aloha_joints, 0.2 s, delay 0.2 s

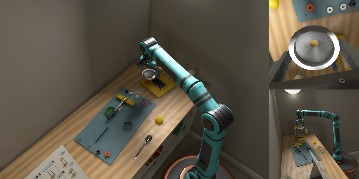R joints -6 3 83 -2 97 69, 672 61 270, -4 -4 -100, 89 46 -6, 93. Base. Camera -181 640 1347, 56 -31 -77, -49 -87 0
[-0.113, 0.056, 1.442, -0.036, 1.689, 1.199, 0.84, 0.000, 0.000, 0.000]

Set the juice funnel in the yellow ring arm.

[0.074, 0.143, 1.284, -0.016, 1.722, 1.251, 0.73, 0.000, 0.000, 0.000]
